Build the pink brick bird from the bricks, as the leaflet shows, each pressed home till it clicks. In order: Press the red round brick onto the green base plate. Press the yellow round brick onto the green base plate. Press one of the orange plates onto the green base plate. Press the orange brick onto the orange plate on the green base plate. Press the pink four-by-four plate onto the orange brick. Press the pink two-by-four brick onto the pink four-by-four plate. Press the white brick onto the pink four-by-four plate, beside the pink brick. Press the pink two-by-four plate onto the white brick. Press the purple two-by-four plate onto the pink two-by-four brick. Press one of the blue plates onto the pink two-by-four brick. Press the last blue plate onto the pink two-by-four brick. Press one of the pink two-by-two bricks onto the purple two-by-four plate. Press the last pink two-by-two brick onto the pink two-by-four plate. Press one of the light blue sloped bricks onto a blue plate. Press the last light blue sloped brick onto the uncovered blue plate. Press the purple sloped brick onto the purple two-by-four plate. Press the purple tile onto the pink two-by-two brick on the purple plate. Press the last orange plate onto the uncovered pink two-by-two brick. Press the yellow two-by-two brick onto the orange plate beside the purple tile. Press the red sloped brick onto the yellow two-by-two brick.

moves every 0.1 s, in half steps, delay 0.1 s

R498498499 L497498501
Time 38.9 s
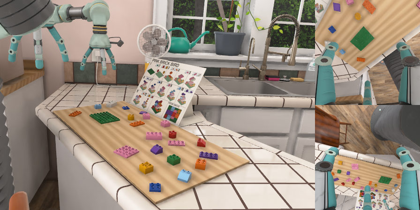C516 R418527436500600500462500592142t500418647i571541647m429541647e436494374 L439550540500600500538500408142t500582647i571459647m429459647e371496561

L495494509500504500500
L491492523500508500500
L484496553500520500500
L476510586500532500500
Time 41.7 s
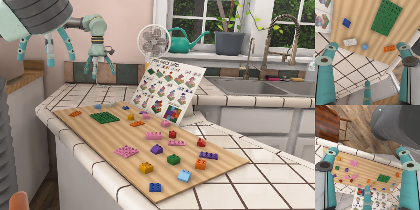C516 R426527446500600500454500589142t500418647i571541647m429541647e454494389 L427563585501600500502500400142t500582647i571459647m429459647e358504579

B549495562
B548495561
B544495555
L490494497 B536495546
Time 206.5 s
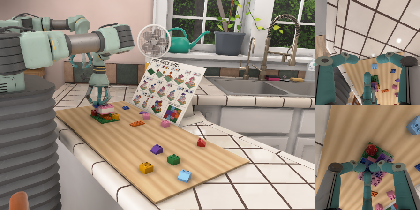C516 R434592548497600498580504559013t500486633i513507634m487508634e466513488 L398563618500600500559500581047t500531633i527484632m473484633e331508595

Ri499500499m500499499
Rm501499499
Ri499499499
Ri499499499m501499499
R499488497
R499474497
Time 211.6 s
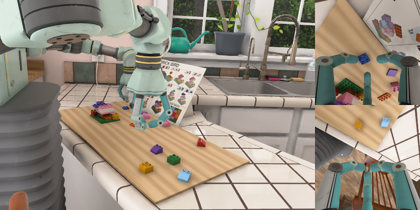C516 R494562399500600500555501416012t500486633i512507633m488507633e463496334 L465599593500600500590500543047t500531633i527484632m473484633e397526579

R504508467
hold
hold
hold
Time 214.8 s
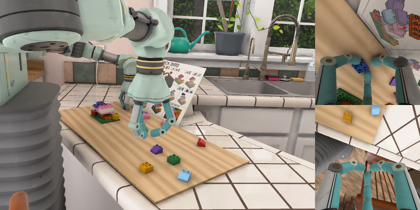C516 R495563394500600500548500412012t500486633i512507633m488507633e462497332 L466609592500600500591500542030t500517633i522487633m478488633e399530578

Lt500497500
Lt500497500
Lt500497500
Lt500497500
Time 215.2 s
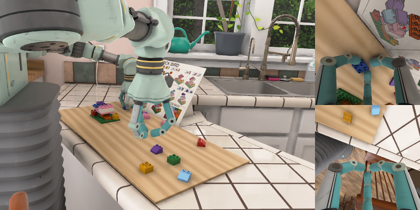C516 R495563394500600500548500412012t500486633i512507633m488507633e462497332 L466609592500600500591500542027t500513633i522487633m478488633e399530578

Lt500497500
Lt500496500
Lt500496500
Lt500496500
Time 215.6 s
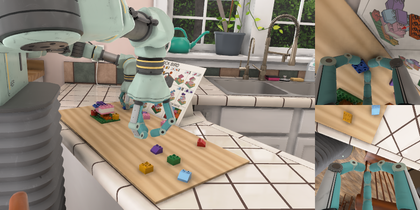C516 R495563394500600500548500412012t500486633i512507633m488507633e462497332 L466609592500600500591500542024t500509633i522487633m478488633e399530578

Lt500495500
Lt500499498i496502498m504502498
Lt500498497i493504496m507504496
Lt500497495i489506494m511506494
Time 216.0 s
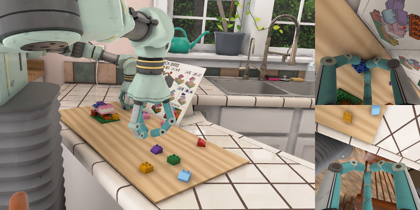C516 R495563394500600500548500412012t500486633i512507633m488507633e462497332 L466609592500600500591500542021t500505631i522488633m478489633e399530578

Lm511505494
hold
hold
hold
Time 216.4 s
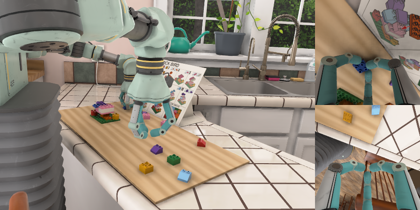C516 R495563393500600500548500412012t500486633i512507633m488507633e462497332 L466609592500600500591500542020t500505630i522489632m478490632e399530578

L493480489500498500500
L487462476500496500500
L472438446500490500500t500497498
L457424417499486502500i489504494
L443418393498482503500
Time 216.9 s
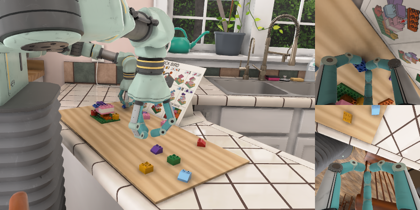C516 R495563394500600500548500412012t500486633i512507633m488507633e462497332 L464603587500600500589500545019t500504629i522490632m478491632e394527580

L438422383498480503500t500498499
L438432383498480503500
L442448392498482503500
L455468416498486503500i488504494
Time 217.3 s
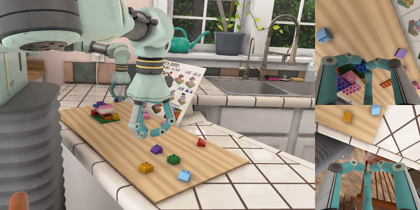C516 R495563393500600500548500412012t500486633i512507633m488507633e462497332 L455591569499600500584501554019t500504629i522490632m478491632e386523582

L468488441498490503500m512503494
L482498468t500498500
hold
hold
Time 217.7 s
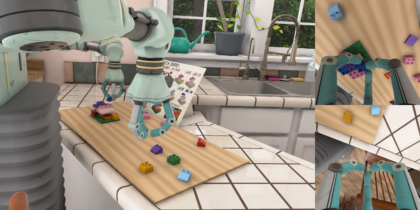C516 R495563393500600500548500412012t500486633i512507633m488507633e462497332 L450589560498600499581503558019t500504630i522490633m478491632e384523582

L497498498497500501500t500498499
hold
Lm512502494
L498496499500500500500
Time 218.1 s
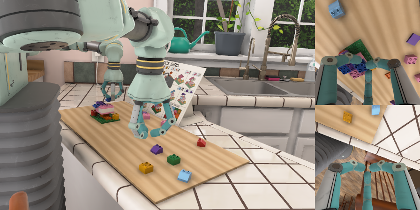C516 R495563394500600500548500412012t500486633i512507633m488507633e462497332 L449589559497600498581504559019t500504630i522490633m478491632e384523582

hold
hold
Li488503494
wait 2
L498506499501498503500i488503493
L497514501500496504500
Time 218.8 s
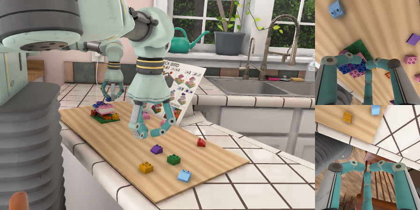C516 R495563393500600500548500412012t500486633i512507633m488507633e462497332 L449589560497600498581504559019t500504630i522490633m478490632e384523582

L497520501
L497520501
L499514497
L498510496
